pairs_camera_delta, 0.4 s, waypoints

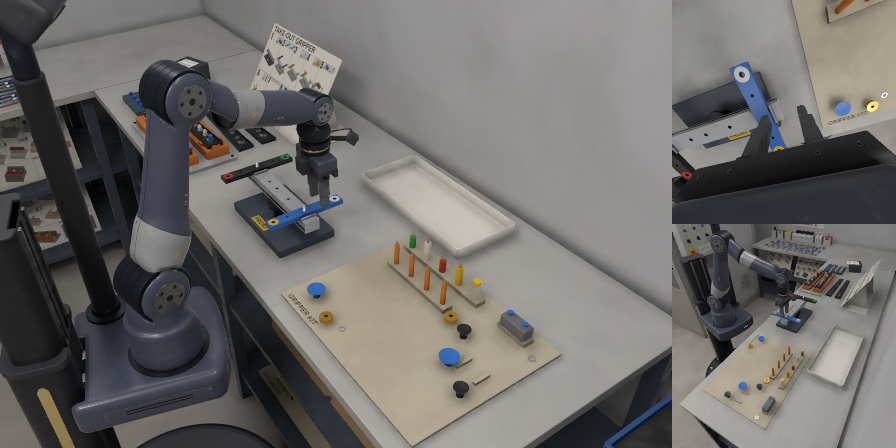R -39 -65 1443, 5 80 60, 50 50 -71, 39. Camera 972, -3 -81 -59

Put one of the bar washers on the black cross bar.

position x=+116 y=+58 z=-76 rotation rx=+1.7 ry=+10.9 rz=+4.5
